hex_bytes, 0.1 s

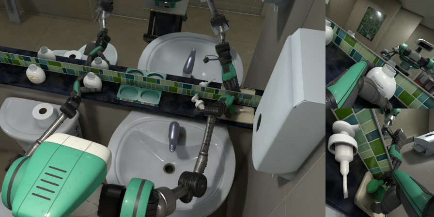R 354 1275 947, 55 83 10, 18 -24 95, 64, tips 15 7 124, 21 86 125, 4 86 125, -12 87 122, -28 89 109. L -348 1268 1105, 75 26 61, 58 17 -80, 96, tips 15 12 123, 21 -106 124, 4 -106 125, -13 -107 122, -28 -104 102. Base. Camera 2310, 1 80 59, 100 -1 0

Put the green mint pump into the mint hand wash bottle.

8008008008008008005488008008008008008008008008008008008008008008007FE80880D800800800000800800800800800800800800800800800800800800800800800800
